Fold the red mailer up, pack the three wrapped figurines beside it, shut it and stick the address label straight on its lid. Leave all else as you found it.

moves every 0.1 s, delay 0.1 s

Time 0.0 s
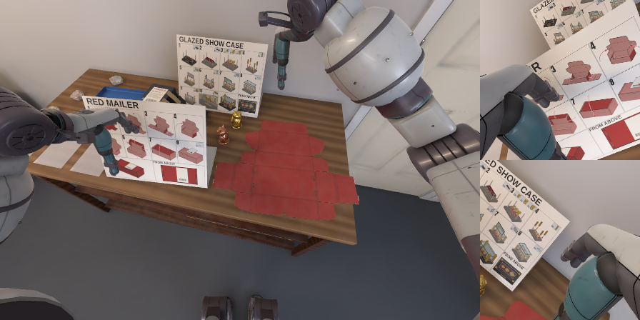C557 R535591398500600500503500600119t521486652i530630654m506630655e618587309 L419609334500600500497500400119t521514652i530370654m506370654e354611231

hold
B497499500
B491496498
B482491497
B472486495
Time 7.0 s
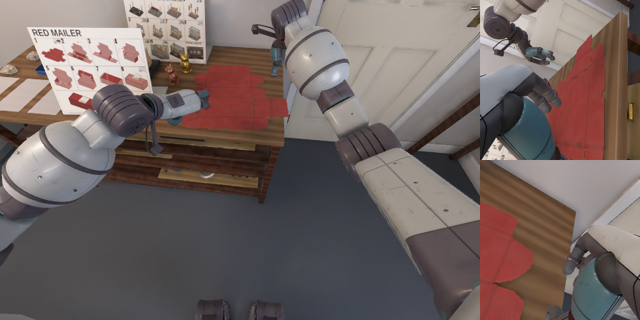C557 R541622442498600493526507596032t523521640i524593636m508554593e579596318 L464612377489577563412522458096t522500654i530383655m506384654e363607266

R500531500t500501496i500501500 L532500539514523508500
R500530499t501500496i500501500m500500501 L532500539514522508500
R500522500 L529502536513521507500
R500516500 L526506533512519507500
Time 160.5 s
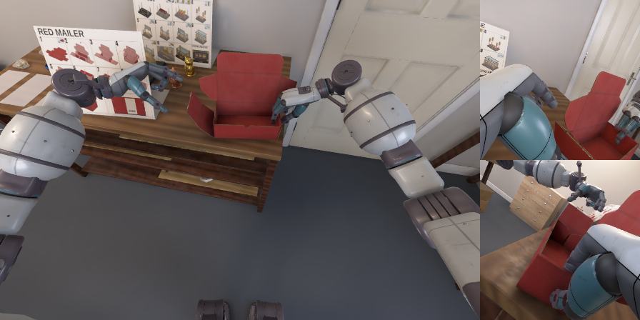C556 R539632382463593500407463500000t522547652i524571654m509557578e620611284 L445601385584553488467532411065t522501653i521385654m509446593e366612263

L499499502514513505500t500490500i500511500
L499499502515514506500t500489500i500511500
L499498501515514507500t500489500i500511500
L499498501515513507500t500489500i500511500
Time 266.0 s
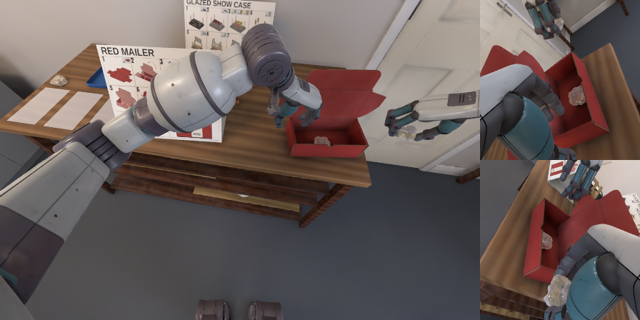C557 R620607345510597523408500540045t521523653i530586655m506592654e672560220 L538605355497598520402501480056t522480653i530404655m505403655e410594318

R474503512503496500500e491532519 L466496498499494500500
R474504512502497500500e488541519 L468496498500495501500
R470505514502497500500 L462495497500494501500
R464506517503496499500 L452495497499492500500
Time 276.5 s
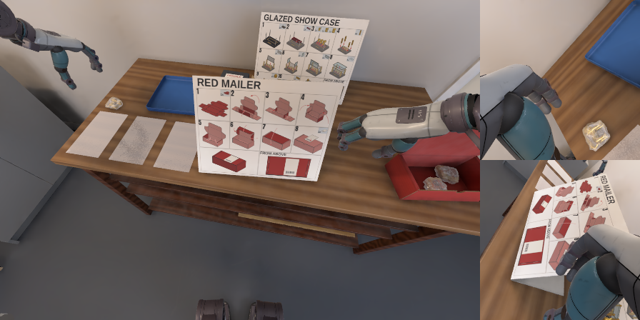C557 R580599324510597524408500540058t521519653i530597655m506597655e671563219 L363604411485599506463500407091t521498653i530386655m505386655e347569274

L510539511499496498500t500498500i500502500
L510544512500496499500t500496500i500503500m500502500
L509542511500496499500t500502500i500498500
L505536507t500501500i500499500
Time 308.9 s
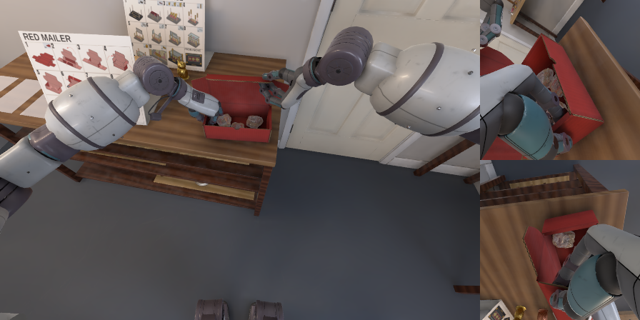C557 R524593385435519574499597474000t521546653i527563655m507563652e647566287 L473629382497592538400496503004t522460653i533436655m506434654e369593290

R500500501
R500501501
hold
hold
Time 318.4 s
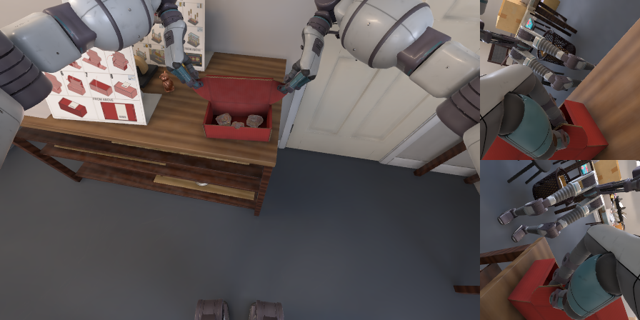C557 R541603392446584509494507400000t522546653i531563654m506565653e617558317 L464602399545589502508494600000t521453652i527436654m506435653e395549327

R499502492500517501500e525505481 L500502492500483499500
R498502491500518502500 L501502491500482498500
R498502491500519502500 L501502491500482498500
R497502492500519502500 L502501492500481497500
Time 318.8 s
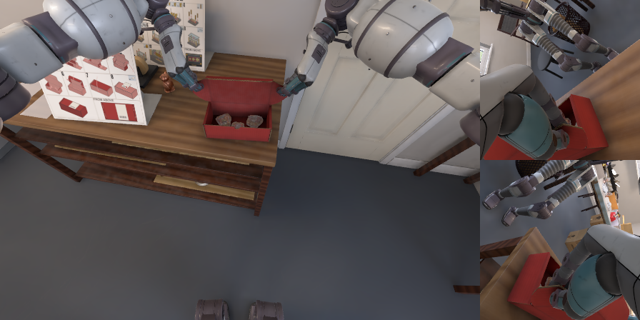C556 R541604389449583523468507406000t522546653i531563654m506566654e628561308 L465603396544588515481493598000t520454652i527437654m506435653e384552321

R496501492500519502500 L503501492500481497500e473504480
R496501492500519502500 L503501492501482496500e474501481
R495501492500519502500t504524491 L503501492501482496500
R495501493500519502500e519500481 L504501491501482496500
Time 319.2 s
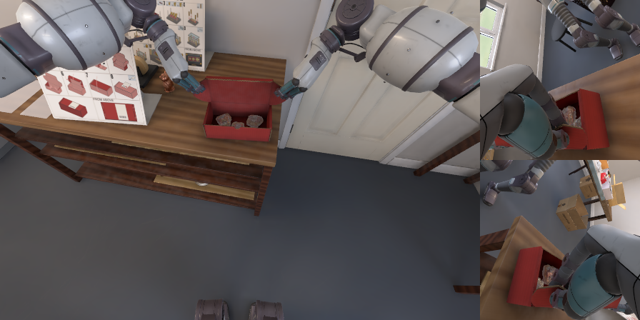C557 R539604386457582537442506419000t522546653i531563654m506566653e637563299 L466603393542586528454494589000t520454652i527437654m506434653e373553313

R494500493500518502500e518498482 L504501492502482495500
R493500494500518502500e516499483 L505501493502482495500
R493501494500519502500e514499484 L505501493502482495500
R493500494501519502500e513497485 L506501493502482496500
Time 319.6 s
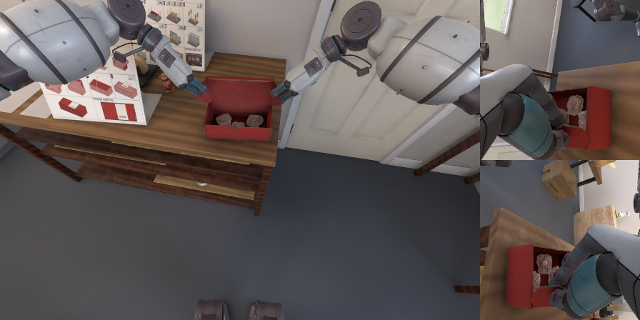C557 R537605384467581548421505438000t522546653i531563654m506566653e644562292 L467603391537583541431495572000t520454652i527437654m506434653e364554303

R492500494501518502500 L507501493502482496500
R492500495500518502500 L507501493502482496500
R491500496500519502500 L507501494502482497500
R491500497500519502500 L508500495501482498500
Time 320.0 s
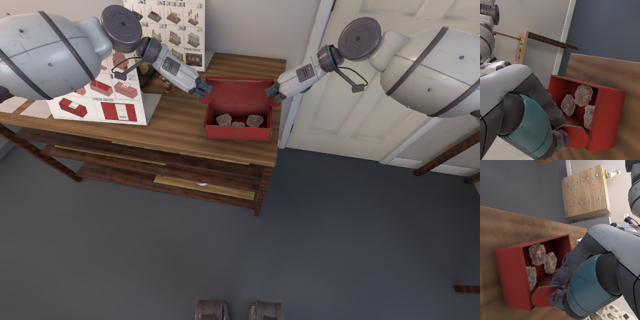C557 R534605382480580556407503463000t522546653i531563654m506565653e648561287 L470604388528581552414497550000t520454652i527437654m506435653e357554296

R492500497500518501500 L509500496501482498500e492491492
R492500498500518501500i498483492m500495498 L508501497501482499500
R491500498500519501500 L508501497501482499500
R490500498501519502500 L509501497501482499500
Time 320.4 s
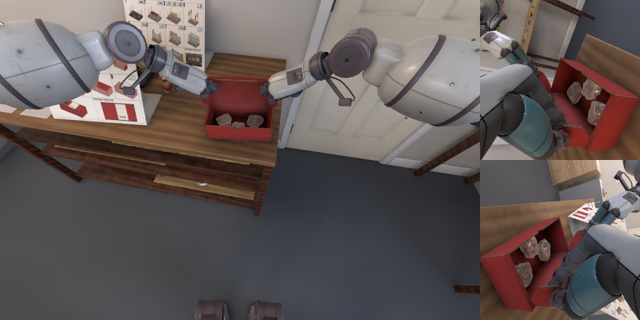C557 R531605381496580560400501491000t524546653i535562654m506565653e649560287 L473604387514580558403499525000t520454652i527437654m506435653e355551294

R490501497502518502500 L508502497502482498500
R491503496504516501500e495511503 L507503496505484498500
R492505495507514500500t502525490i492483492e495515501 L506505494508487498500
R494507492512509500500e498521493 L503508491513492498500
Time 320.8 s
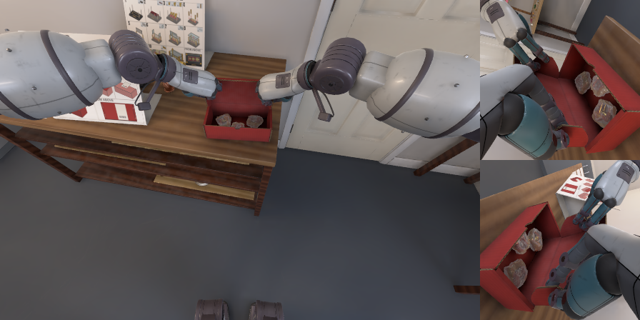C557 R528606380509576564401499515000t524545653i536561654m506565653e647564287 L476605385502576565400502501000t520454652i527437654m506435653e354552293

R496511488516504499500 L500511488517496499500
R498513486518501498500 L499513486519499499500
R499514486519500498500 L499514487519500499500
R500515488518499498500 L498515489519501499500e494533475
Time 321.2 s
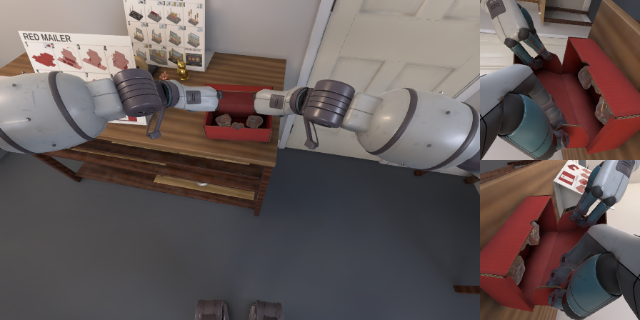C557 R527610375512558581402495518000t524545653i536561654m506565653e649577279 L476609380501558581400504499000t520454652i527437654m506436653e350564283

R500516490517499497500i493482491 L498515491518502500500e496531476
R501516492516498496500 L498515493518502501500e498533476
R501516493516498496500 L498515494518502501500e500535475
R502516493516498496500t504526490i497483492 L498516494517502501500e502535475
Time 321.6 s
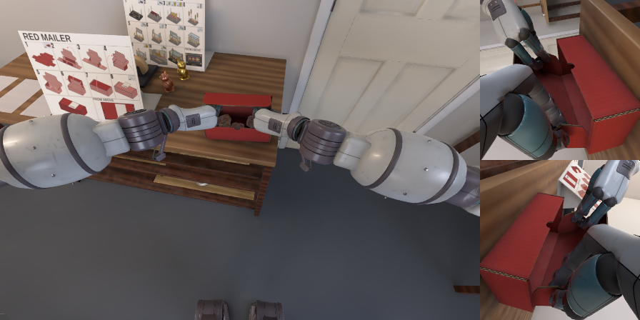C557 R527615372511536592401495514000t522545653i531562654m506565653e649589269 L475614377505536593400505503000t521454652i527437654m506436653e349577273

R501516494517499496500 L497516496517501501500e504535475
R501516495517499497500 L498516496517501501500e506537474
R501515496514499497500 L499514498515500500500e509538475
R501512497510499497500 L498512499512500500500
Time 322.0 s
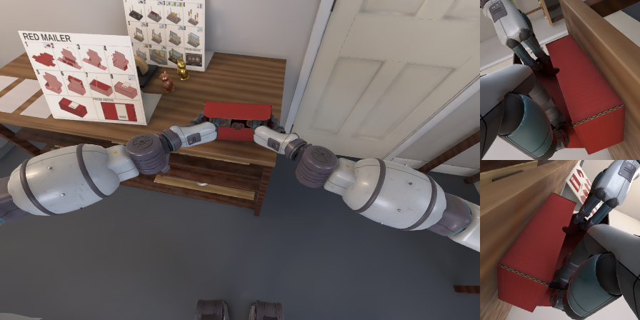C557 R527620370510514598401497511000t522546653i530562654m506565653e646601258 L475619375507515599400504507000t521454652i527437654m506436653e351591263

R500507499506500499500 L498507500
L498504501503499501500
L499503502
Rt505526490i498484492m501497499
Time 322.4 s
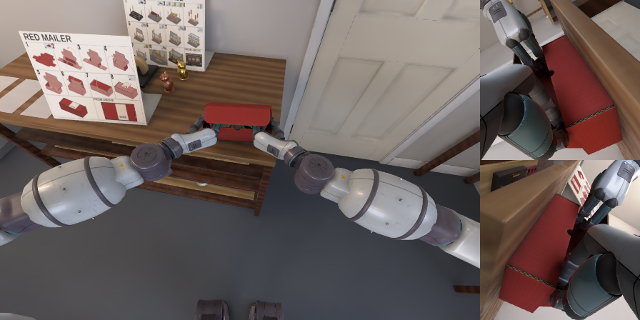C556 R527621370510509599401496510000t522545653i530562654m506565653e645605255 L475620375507509599400503507000t520454652i527437654m506436653e352596259

R500501501500500500500
Lt504476491m500504498
Ri503487495
hold
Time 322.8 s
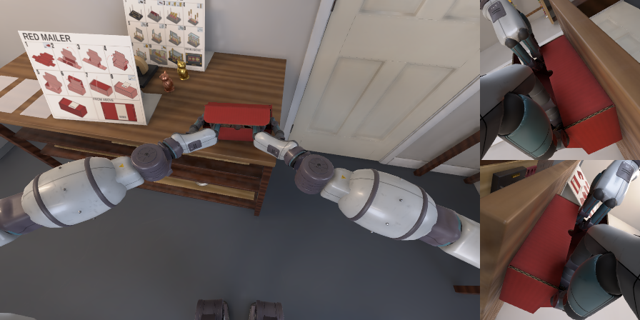C557 R527621369510509599401496510000t520546653i525563654m506565654e645605254 L475620375507509599400503507000t520454652i527437654m505436653e352596259

Rt506522492i503487495m500497499
Rt502509497i500494498m500499499
Rt499499500i498499499m500500499
Rt499499500i498500499
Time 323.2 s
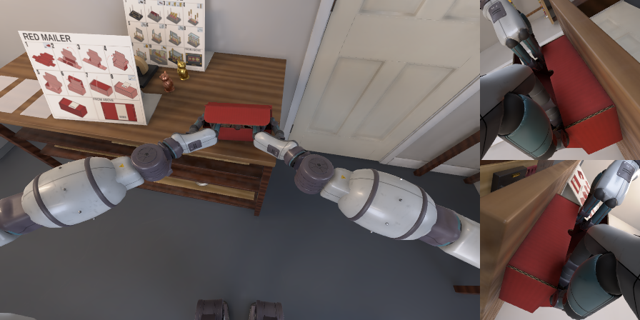C557 R527621370510509599401496510000t521545653i526564654m506566654e645605255 L475620375507509599400503507000t520454652i527437654m505436653e352596259

R500499500t499499500m500501500
Ri499501500
Rt499499499i499502500m500503500
Rt500495499i500508500m500508500
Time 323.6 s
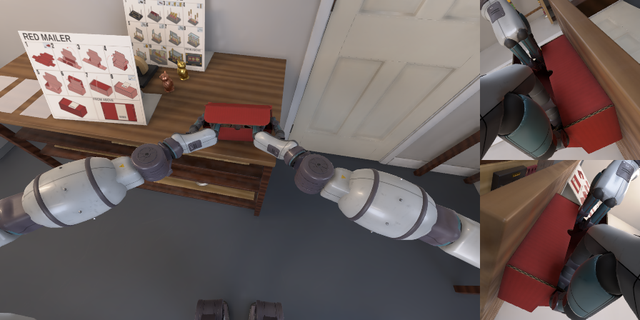C557 R527621370510509599401496510003t521542653i525565654m506567653e645605255 L474621375507509599400503507000t520454652i527437654m505435653e352596259

Rt500491500i502513501m500511501
Rt501488500i503515501m500513501
Rt501489501i503514501m500512501
Rt500490500i502513500m500512500
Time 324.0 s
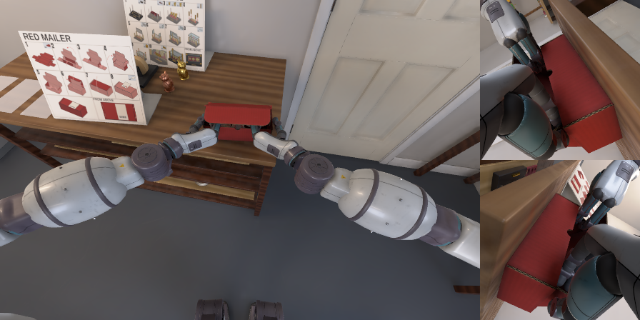C557 R527621370510509599401496510029t521531653i528581655m506581654e645605255 L474621375507509599400503506000t520454652i527437654m505435653e352596259

Rt500490500i502512500m500512500
Rt500489500i501512500m500512500
Rt500489500i501511500m500511500
Rt500493500i501510500
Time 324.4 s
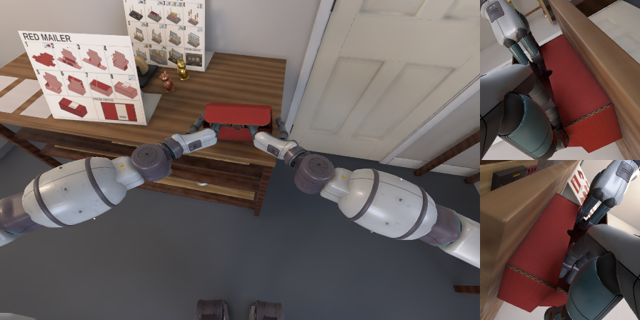C557 R527621370510509599401496510057t521519653i529595655m506596654e645605255 L474621375507509599400503506000t520454652i527437654m505435653e352596259

Rt500498500i501507500
Ri501505500
hold
R500501499i500501500
R500502498500500499500
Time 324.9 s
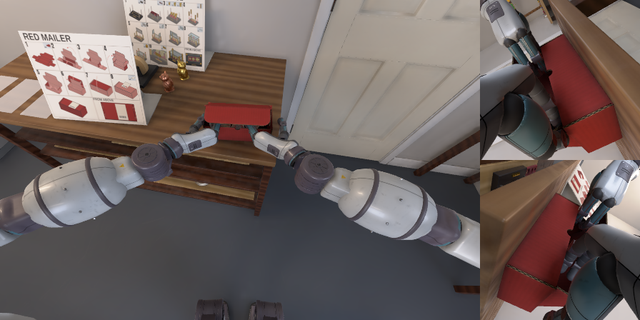C557 R527621370510509599401496510064t521516653i530602655m506599654e645605255 L474621375507509599400503506000t520454652i527437654m505435653e352596259

R499502491i500499500
R498500484i501498500
R497499475
R497498468i501498500
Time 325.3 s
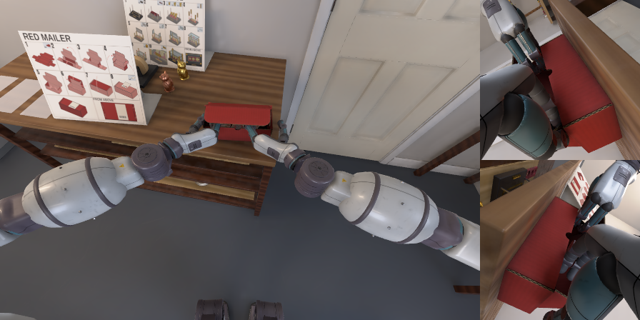C557 R527621365510509599401496510063t521516653i530601655m506599654e646605251 L474621375507509599400503506000t520454652i527437654m505435653e352596259

R502497468500501500500e508496484
R508496471498503501500
R519494479495505503500
R530494487492507505500 L500500500
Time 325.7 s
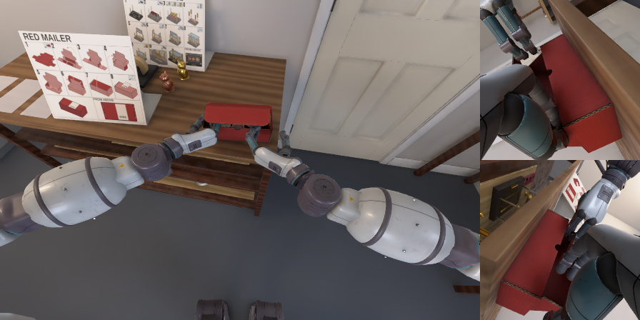C557 R529620351512512599401496513063t521517653i530600655m506600654e651602244 L474621375507509599400503507000t520454652i527437654m505435653e352596259

R533490496489510507500
R529485503486514509500
R518479509483516510500e500490521
R509476513482518511500e491498535
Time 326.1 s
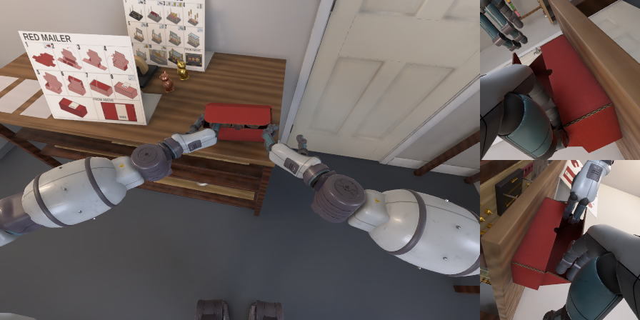C556 R542615350526531591406488531063t521516653i530600655m506600654e655594245 L474621375507509599400503506000t520454652i527437654m505435653e352596259

R504474515481518512500e483504542
R502474516480518512500e478507545
R502473516480519512500e474505549
R501474517480519512500
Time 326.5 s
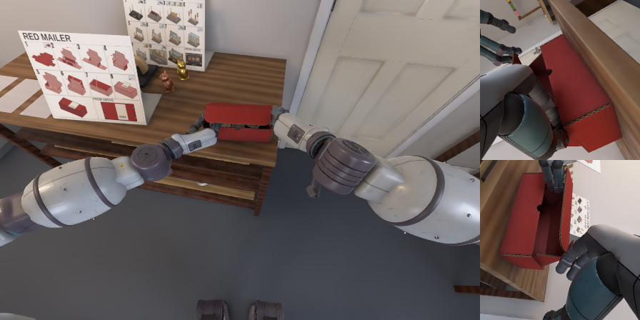C557 R545606355539561569420486558063t521516653i530600655m506600654e648595263 L474621375507509599400503506000t520454652i527437654m505435653e352596259

R497477519480519512500
R492480521480518513500
R484484525480518513500
R477488528480519512500
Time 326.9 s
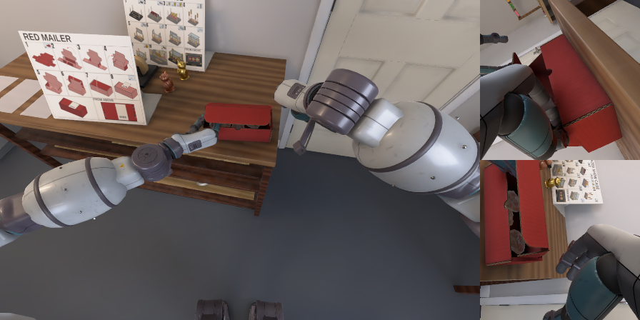C557 R544598362540584536441493581063t521516653i530600655m506600654e632598285 L474621375506509599400503506000t520454652i527437654m505435653e352596259

R472491529481519511500
R471492529481518512500e450493545
R471493529481518512500e465476542
R473494528481518512500e477464538
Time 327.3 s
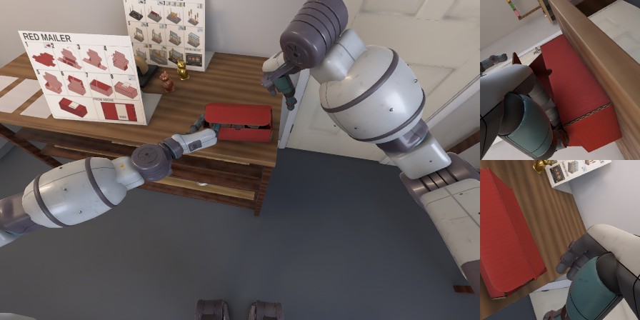C557 R532595373528596499465512593063t521517653i530600655m506600654e611594305 L474621375506509599400503506000t520454652i527437654m505435653e352596259

R474496528481518512500e483462532
R475498529482518513500e485463527
R476504530482518513500e487467522
R478510530482518513500e488470518
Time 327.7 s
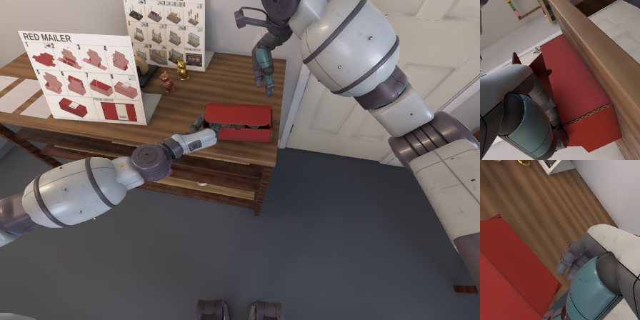C557 R519593383506594465487535593063t521517653i530600655m506600654e604578318 L474621375506509599400503506000t520454652i527437654m505435653e352596259

R480515530482518513500e485479515
R480518529482518513500e477495512
R481523526483517512500
R482525522484516511500
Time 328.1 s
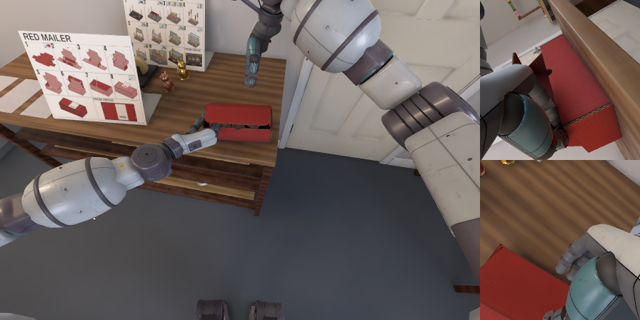C557 R509599395478578442502560580063t521517653i530600655m506600654e593573324 L474620375507509599400503506000t520454652i527437654m505435653e352596259

R486529513488513509500
R490533503493509506500
R495529496497504503500
R498521493
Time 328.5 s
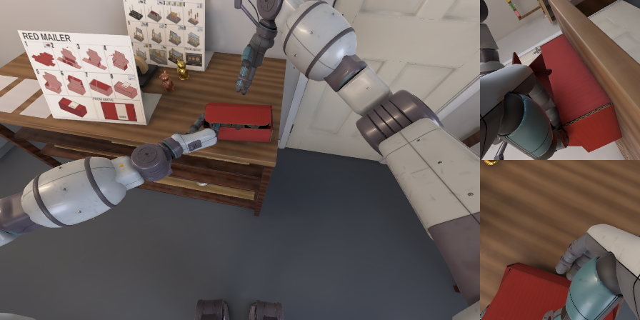C557 R502611399460564435507573568063t521517653i530600655m506600654e587581323 L474620375507509599400503506000t520454652i527437654m505435653e352596259

R500512495
hold
hold
R500501499 Lt503479493i501514494m501503499
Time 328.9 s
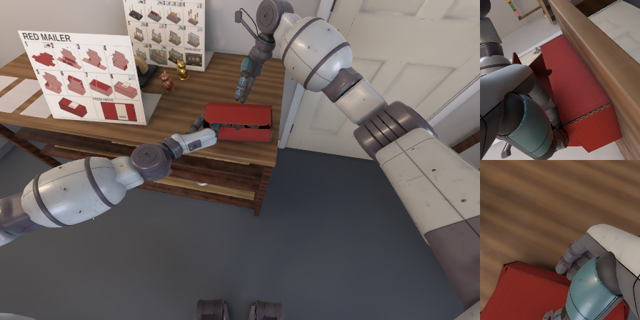C557 R502615397459564435506573568063t521517653i530600655m506600654e588583322 L474620375507509599400503506000t520454652i527437654m505435653e352596259

R499502498 Lt501491498i501506498m500501500
R499504497 Lt500501500i500499500m499500500
R499505496 Lm500499500
R500506495 L500500500
